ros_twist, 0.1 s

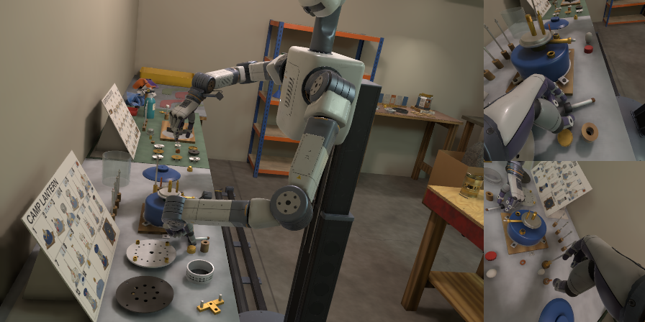R 443 -217 1063, 0 0 -100, 71 70 0, 27, tips 15 18 124, 15 77 126, 6 44 74, -10 40 66, -22 39 60. L 399 139 836, -45 -18 -87, -38 93 0, 19, tips 15 -23 124, 15 -70 125, 6 -44 74, -10 -40 67, -22 -39 60. Base. Camera 513 1325 1538, -19 -92 -33, -98 14 15

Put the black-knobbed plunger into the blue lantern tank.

right_twist: {linear: {x: 0.000, y: 0.000, z: 0.000}, angular: {x: 0.00, y: 0.00, z: 0.00}}
right_gripper: {position: 0.028}
right_thumb: {thumb_x: 0.000, thumb_y: 0.000, thumb_z: 0.000}
right_index: {index_x: 0.000, index_y: 0.000, index_z: 0.000}
right_middle: {middle_x: 0.000, middle_y: 0.000, middle_z: 0.000}
right_ring: {ring_x: 0.000, ring_y: 0.000, ring_z: 0.000}
right_little: {little_x: 0.000, little_y: 0.000, little_z: 0.000}
left_twist: {linear: {x: 0.000, y: 0.000, z: 0.000}, angular: {x: 0.00, y: 0.00, z: 0.00}}
left_gripper: {position: 0.014}
left_thumb: {thumb_x: 0.005, thumb_y: -0.049, thumb_z: -0.003}
left_index: {index_x: 0.001, index_y: 0.053, index_z: 0.000}
left_middle: {middle_x: 0.000, middle_y: 0.000, middle_z: 0.000}
left_ring: {ring_x: 0.000, ring_y: 0.000, ring_z: 0.000}
left_little: {little_x: 0.000, little_y: 0.000, little_z: 0.000}
cmd_vel: {linear: {x: 0.000, y: 0.000}, angular: {z: 0.00}}
